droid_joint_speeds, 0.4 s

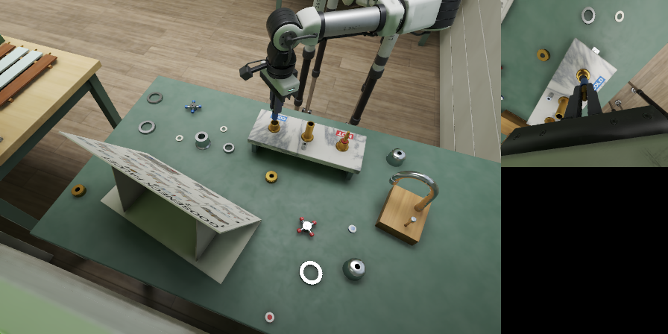R joints -42 108 89 96 72 89 -18, 757 -70 162, 0 -1 -100, -59 -81 1, 10. Torso joints 590. Base. Camera 1284 115 719, -48 -24 -84, -44 90 0

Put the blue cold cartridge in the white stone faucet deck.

[0.00, -0.01, 0.01, -0.01, 0.01, -0.01, 0.01, 1.00, 0.000, 0.000, 0.000, 0.000]
